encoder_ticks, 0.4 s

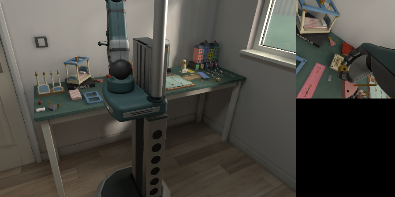R joints 100 13 120 15 0, -11 -486 1045, 1 9 -100, -17 -98 -9, 18, tips 15 30 125, 20 64 125, 4 63 125. Torso joints 672. Base. Camera 337 941 1479, -38 -81 -45, -91 41 3
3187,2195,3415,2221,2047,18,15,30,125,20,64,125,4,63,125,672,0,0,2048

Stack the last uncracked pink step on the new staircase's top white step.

3187,2195,3415,2221,2047,3,15,47,119,20,57,123,5,52,120,672,-5,1,1894
